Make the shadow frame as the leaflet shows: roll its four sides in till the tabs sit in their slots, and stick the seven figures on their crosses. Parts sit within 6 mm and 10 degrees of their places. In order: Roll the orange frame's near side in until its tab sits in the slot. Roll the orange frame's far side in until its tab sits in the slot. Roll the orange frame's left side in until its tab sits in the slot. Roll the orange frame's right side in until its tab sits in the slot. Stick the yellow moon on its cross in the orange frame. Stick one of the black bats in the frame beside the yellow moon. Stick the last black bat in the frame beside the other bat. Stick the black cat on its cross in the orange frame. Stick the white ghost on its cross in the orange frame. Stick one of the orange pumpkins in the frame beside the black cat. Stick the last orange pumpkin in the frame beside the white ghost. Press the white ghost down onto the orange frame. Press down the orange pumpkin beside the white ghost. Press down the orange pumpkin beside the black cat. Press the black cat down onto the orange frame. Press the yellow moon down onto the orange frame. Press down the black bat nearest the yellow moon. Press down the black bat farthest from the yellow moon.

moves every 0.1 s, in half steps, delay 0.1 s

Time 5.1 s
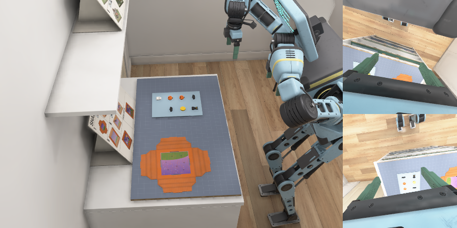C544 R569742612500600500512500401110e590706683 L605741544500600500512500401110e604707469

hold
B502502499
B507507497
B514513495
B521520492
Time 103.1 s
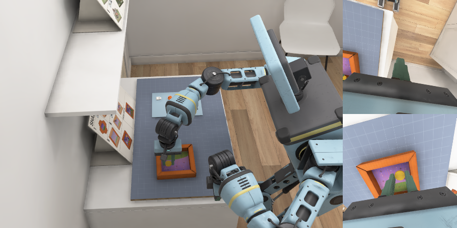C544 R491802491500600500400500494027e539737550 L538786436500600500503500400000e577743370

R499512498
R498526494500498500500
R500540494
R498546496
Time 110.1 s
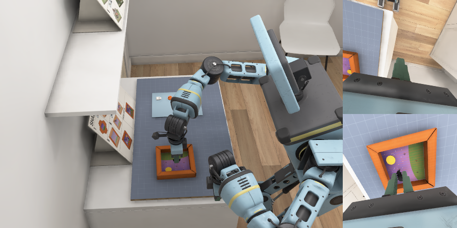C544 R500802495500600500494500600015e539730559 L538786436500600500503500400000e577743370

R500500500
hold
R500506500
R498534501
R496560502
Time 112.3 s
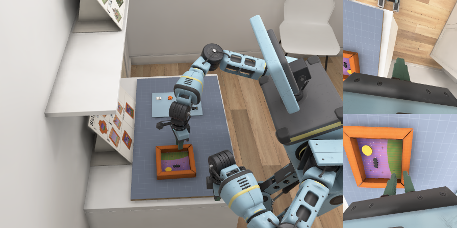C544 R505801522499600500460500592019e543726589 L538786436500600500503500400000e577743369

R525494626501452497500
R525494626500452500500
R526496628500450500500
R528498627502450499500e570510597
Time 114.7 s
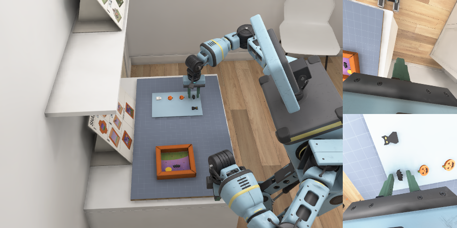C544 R525811608500600500400500497034e591740642 L538786436500600500503500400000e577743369

hold
hold
R500500500500500500477
hold
hold
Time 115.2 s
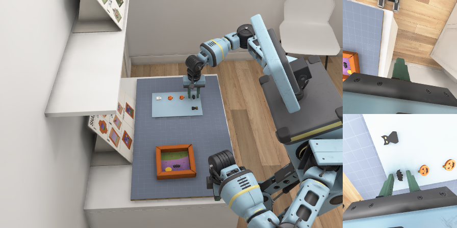C544 R525812608500600500400500497024e592741642 L538786436500600500503500400000e577743369

hold
R500494500
R500470500
R500448494500502500500
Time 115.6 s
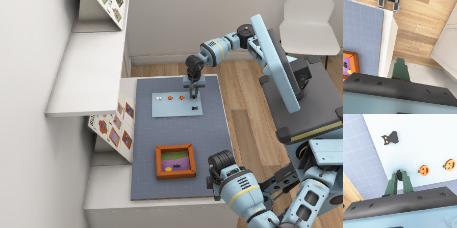C544 R525811608500600500400500497015e592740642 L538786436500600500503500400000e577743369

R496458463500512500500
R490478428500526500500e459478480
R484490398500538500500e437470467
R482490378500546500500e424464456
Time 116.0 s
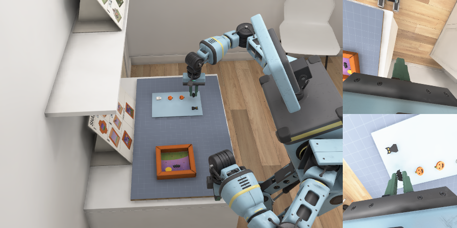C544 R523803598500600500401500510015e584736638 L538786436500600500503500400000e577743369

R483490369500548500500
R483490369498548501500
R482494371498550501500e419476429
R481496369498550501500e418476417
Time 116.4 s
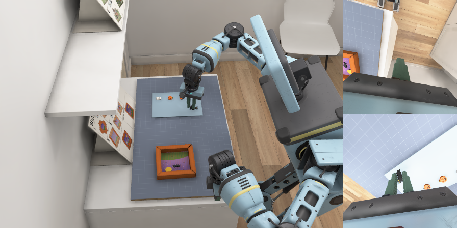C544 R519801571500600501410500544015e566729625 L538786436500600500503500400000e577743370

R483496369498550501500e423476406
R483498369498550501500e429482399
R484500370500550500500e437490398
R482498371498548501500e445490391
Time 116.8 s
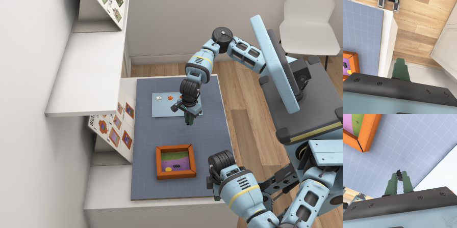C544 R515800543500600501432500574015e550725603 L538786436500600500503500400000e577743370

R482502371498548501500e452492383
R484504370498550501500
R484506370498550501500
R483506373498548501500
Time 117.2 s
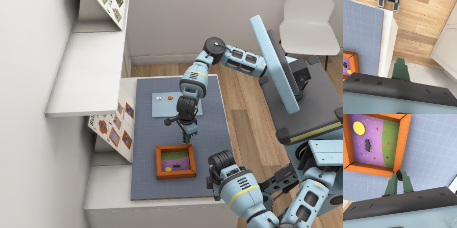C544 R511801515501600500463500593015e541725578 L538786436500600500503500400000e577743370

R485506389500540500500
R490506411501532502500
R492504443499522503500
R495502472498512501500
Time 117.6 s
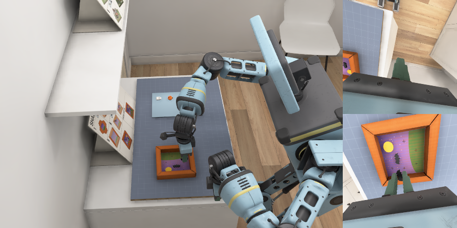C544 R508802493500600501490499600015e539728559 L538786436500600500503500400000e577743370

hold
R499500498
R500500500
hold
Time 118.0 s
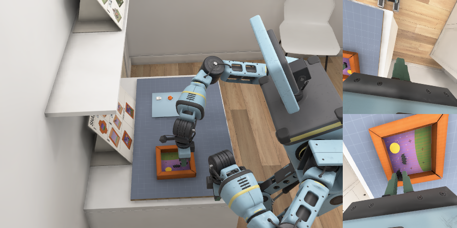C544 R507802490500600500494500600015e539729558 L538786436500600500503500400000e577743370

R500506500
R498534501
R499560503
R499556503
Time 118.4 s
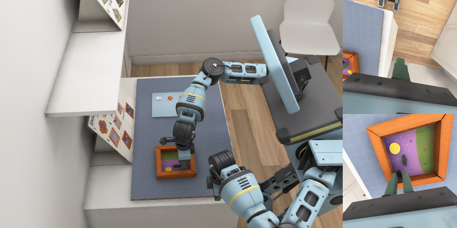C544 R507809491500600500494500600015e538732557 L538786436500600500503500400000e577743369

R500534500
hold
R502506499
hold
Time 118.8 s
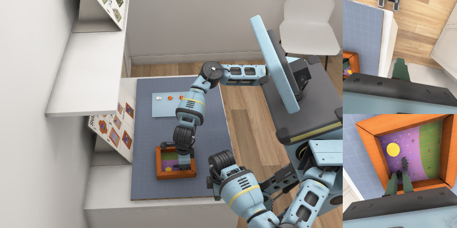C544 R507813491500600500494500600015e538735557 L538786436500600500503500400000e577743369

hold
R502506499500502500510
R502506499500502500504
R500486500
R500450500
R502436516500492500500e506456521
